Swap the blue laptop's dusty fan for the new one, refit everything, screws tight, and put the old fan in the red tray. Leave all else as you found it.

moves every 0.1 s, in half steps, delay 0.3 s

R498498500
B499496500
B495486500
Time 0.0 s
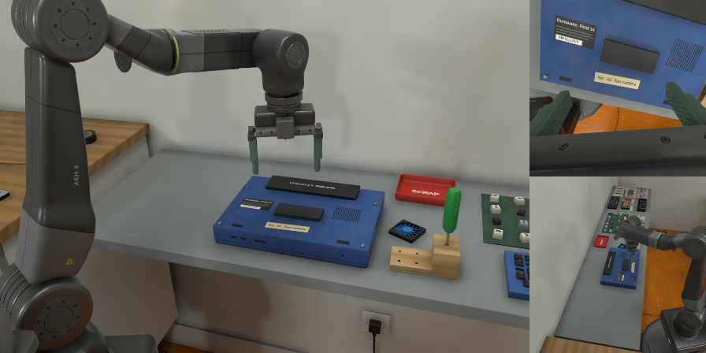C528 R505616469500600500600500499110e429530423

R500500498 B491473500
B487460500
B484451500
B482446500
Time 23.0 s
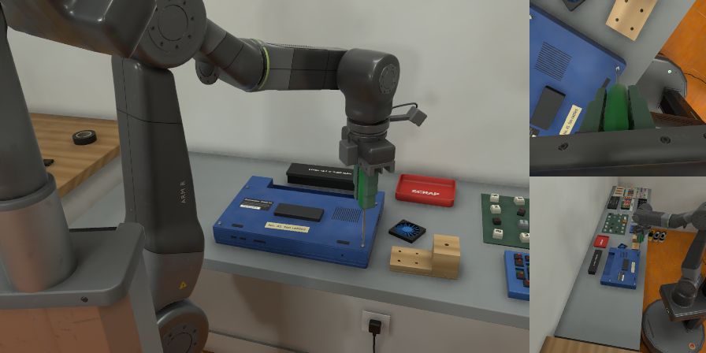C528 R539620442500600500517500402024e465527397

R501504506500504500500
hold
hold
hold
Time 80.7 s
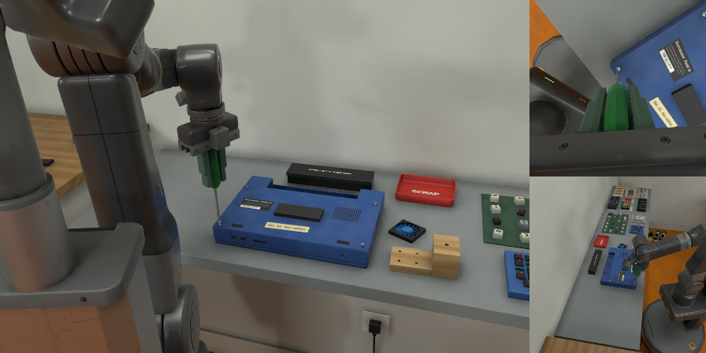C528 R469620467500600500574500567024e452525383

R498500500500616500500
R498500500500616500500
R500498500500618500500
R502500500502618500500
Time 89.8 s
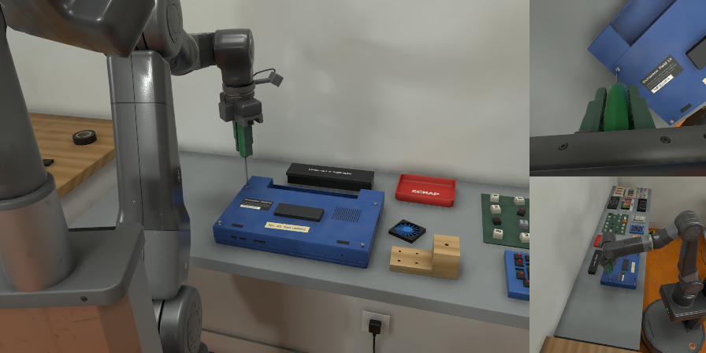C528 R483621504500600500550500413024e456531421

R499500498500390500500
R499498498500390502500
R500498498500390502500
R499498498500390500500
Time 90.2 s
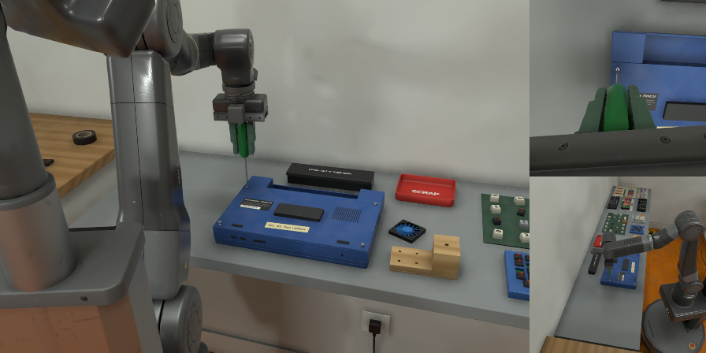C528 R483621504500600500598500480024e456531420

R499498498500390500500
R499498498500390500500
R499496498500404502500
R499494498500464502500
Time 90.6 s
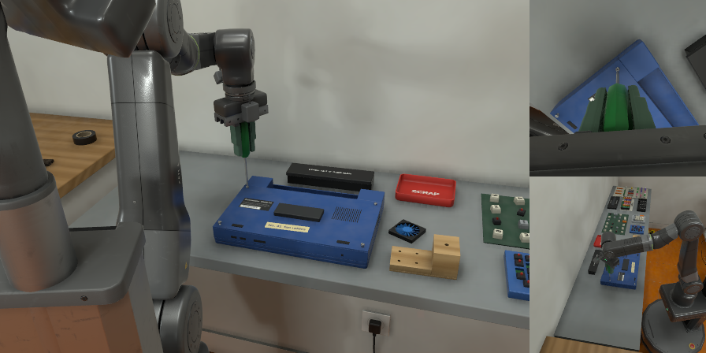C528 R483621504500600500580500560024e456531420

R499492498500532500500
R499492498498580500500
R499494498500604500500
R500498498500614500500
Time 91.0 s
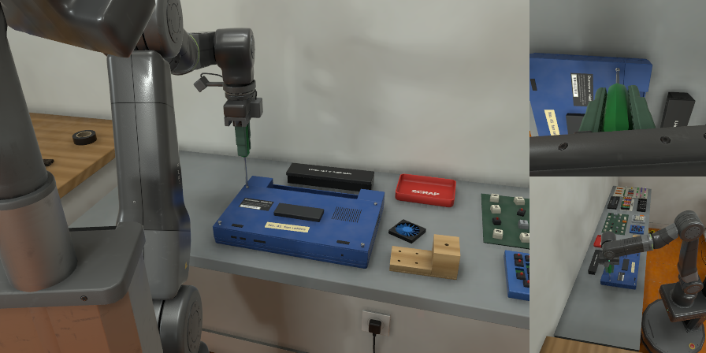C528 R483621504500600501522500598024e457531420

R500498498500616500500
R498498500500616500500
R498498500500616500500
R499498498500616500500
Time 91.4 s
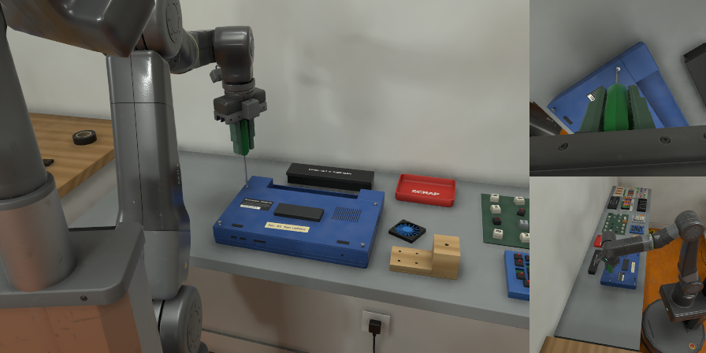C528 R482620504500600500574500567024e456531420

R500498498500616500500
R500498498500616500500
R500500498500618500500
R499500498500618500500
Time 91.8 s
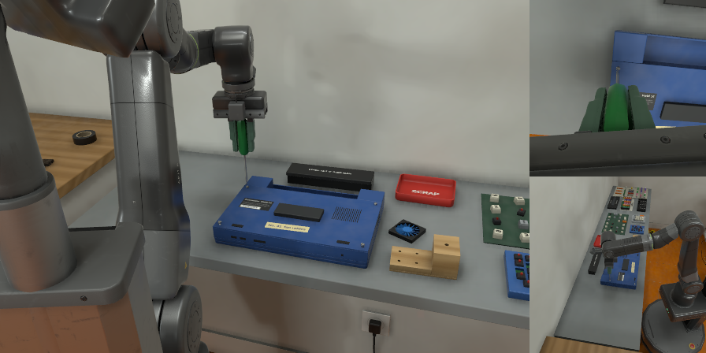C528 R482620504500600500596500473024e456531420

R499502498502616500500
R499502496502616500500
R499502496500608500500
R500502502500568500500
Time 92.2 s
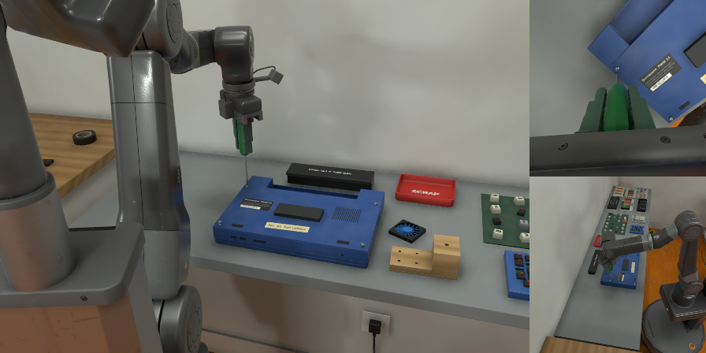C528 R483620504500600500539500408024e456531421

R503504507
R503504505
hold
R500500500502500499500
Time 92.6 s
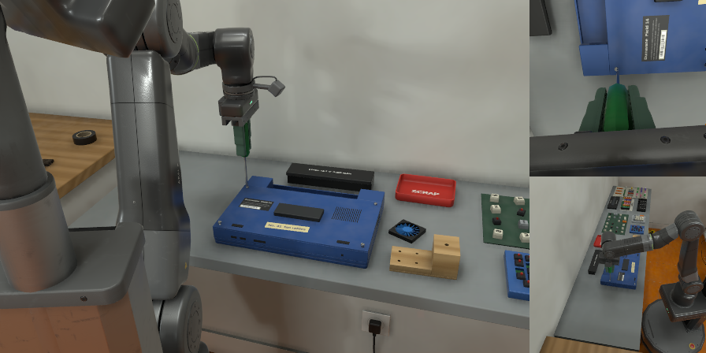C528 R482621504500600500467500405024e457531421

hold
hold
R499500498502452499500
R499500496502406499500
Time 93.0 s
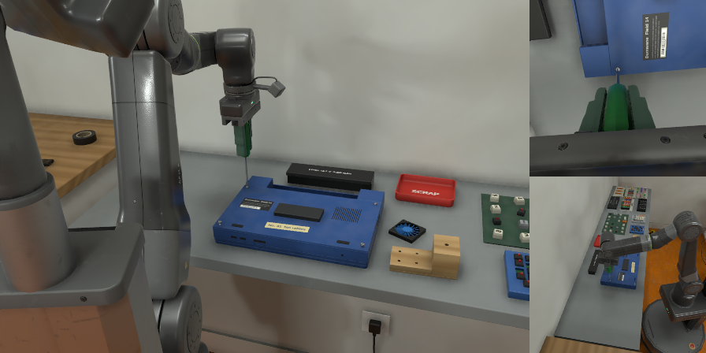C528 R483621504500600499466499406024e457532422

R499498496502392500500
R499498498500390500500
R499498498500390500500
R499498498500392500500
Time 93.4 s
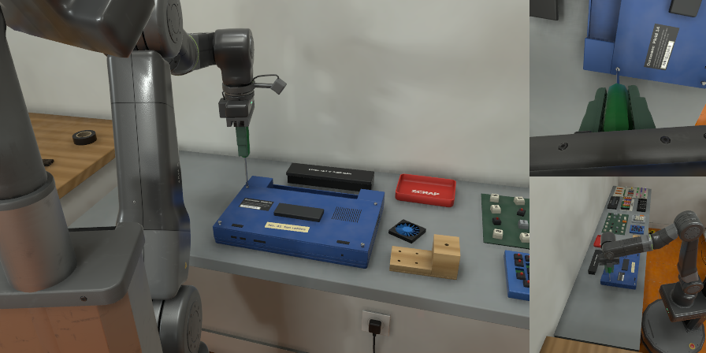C528 R482621504500600500490500400024e456531421

R499498498500392500500
R499498498500390500500
R499498498500390500500
R499498498500390500500
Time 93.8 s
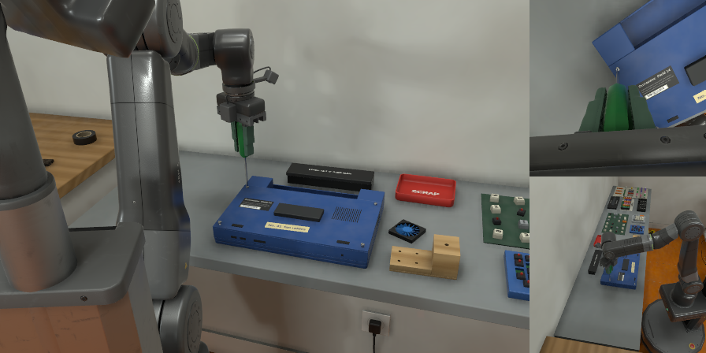C528 R483621504500600500567500426024e456531420

R498498500500390502500
R498498500500390502500
R499498498500390502500
R499498498500392500500
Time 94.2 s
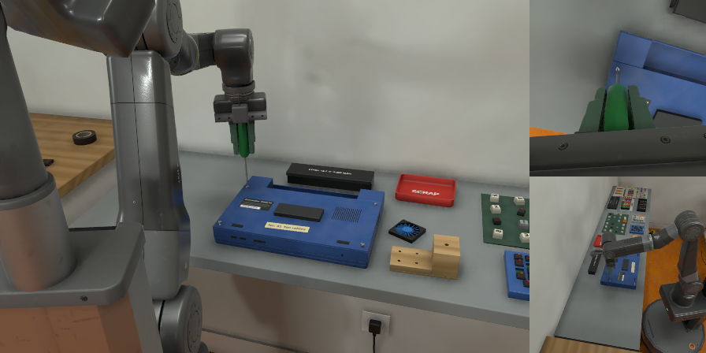C528 R483621504501600500599499512024e456531420

R499498498500392502500
R499496498500402502500
R499494498500462502500
R499492498500532500500
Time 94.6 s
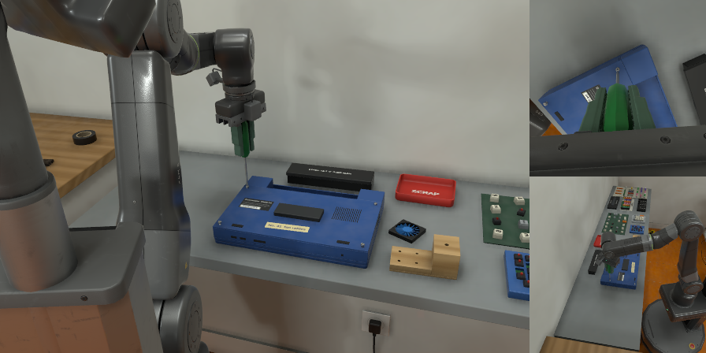C528 R483621504500600500558500582024e456531421

R500492498500580500500
R499494498500606500500
R499498498500614500500
R499498498500616500500
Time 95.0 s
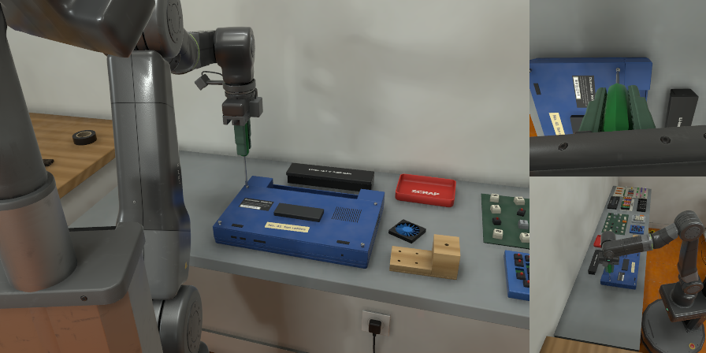C528 R483620504500600500533500595024e457531420

R500498498500616500500
R500498498500616500500
R499498498500616500500
R499498498500616500500
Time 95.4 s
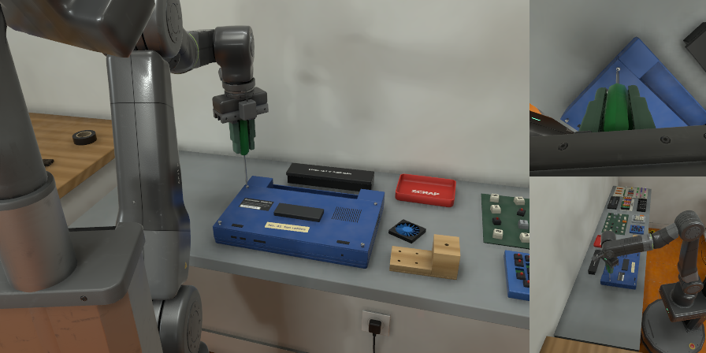C528 R482620504500600500592500538024e456531420

R498498500500616500500
R500500500500616500500
R500500498500616500500
R499502496500618500500
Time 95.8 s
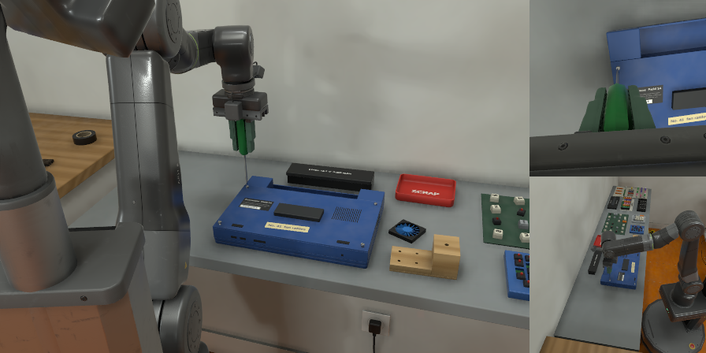C528 R482620504500600500593500462024e456531420

R499502496500618500500
R499502498500608500500
R500504502502566500500
R503504505502522500500
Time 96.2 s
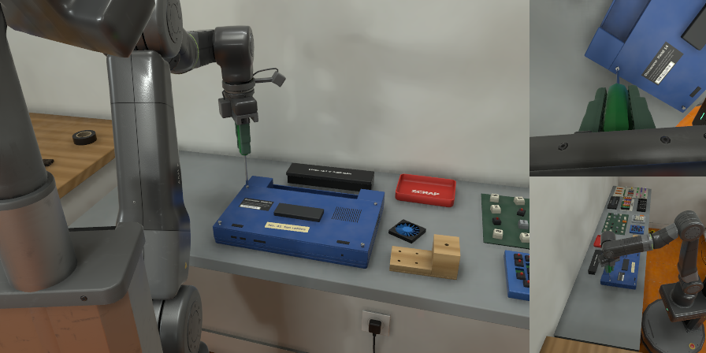C528 R482620504500600500517500402024e456531420

R503504505500504500500
hold
hold
R500500500
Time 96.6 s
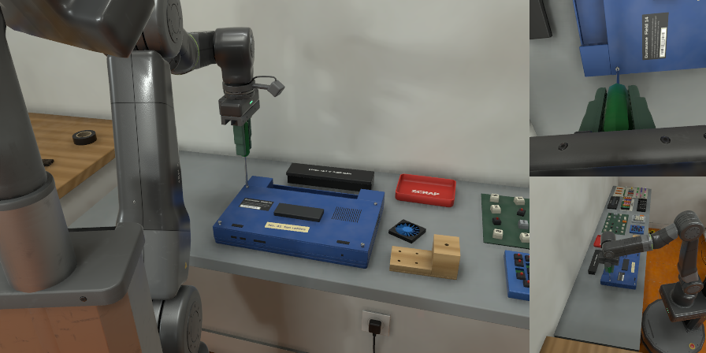C528 R483621504500600500466500406024e457531421

R500500500502492499500
R499500498502452499500
R499500496502410499500
R499498496502394500500
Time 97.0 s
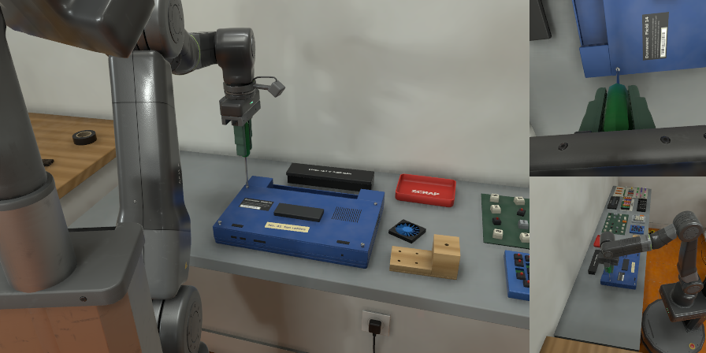C528 R483621504500600499466499406024e457532422

R499498498500390500500
R499500498500390500500
R499500498500392500500
R499498498500392500500
